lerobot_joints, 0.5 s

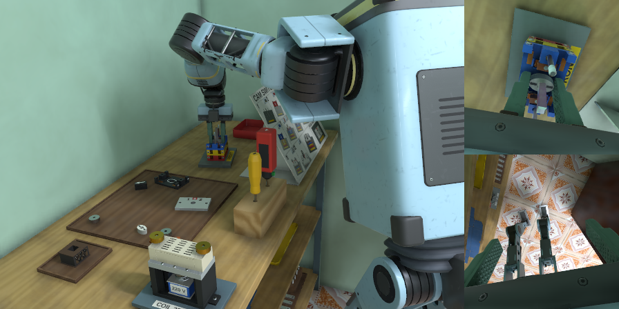R joints 102 37 -57 131 -76 115 -85, 330 -157 301, 0 0 -100, 0 -100 0, 110. L joints -55 139 41 76 114 -57 4, 561 379 75, 0 0 -100, -32 -95 0, 30. Torso joints 458. Base. Camera -723 545 572, 91 -15 -39, -18 -98 -4
{"right_j1.pos": 101.9, "right_j2.pos": 37.2, "right_j3.pos": -57.0, "right_j4.pos": 131.3, "right_j5.pos": -76.2, "right_j6.pos": 115.2, "right_j7.pos": -84.8, "right_grip.pos": 100, "left_j1.pos": -54.9, "left_j2.pos": 139.3, "left_j3.pos": 41.0, "left_j4.pos": 75.7, "left_j5.pos": 113.9, "left_j6.pos": -56.6, "left_j7.pos": 4.2, "left_grip.pos": 27, "t1.pos": 457.8, "forward.pos": 0.0, "left.pos": 0.0, "turn_left.pos": 0.0}

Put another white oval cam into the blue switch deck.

{"right_j1.pos": 101.9, "right_j2.pos": 37.2, "right_j3.pos": -57.0, "right_j4.pos": 131.3, "right_j5.pos": -76.1, "right_j6.pos": 115.2, "right_j7.pos": -84.8, "right_grip.pos": 100, "left_j1.pos": -54.4, "left_j2.pos": 139.2, "left_j3.pos": 41.0, "left_j4.pos": 76.0, "left_j5.pos": 113.9, "left_j6.pos": -56.9, "left_j7.pos": 4.3, "left_grip.pos": 41, "t1.pos": 457.8, "forward.pos": 0.0, "left.pos": 0.0, "turn_left.pos": 0.0}
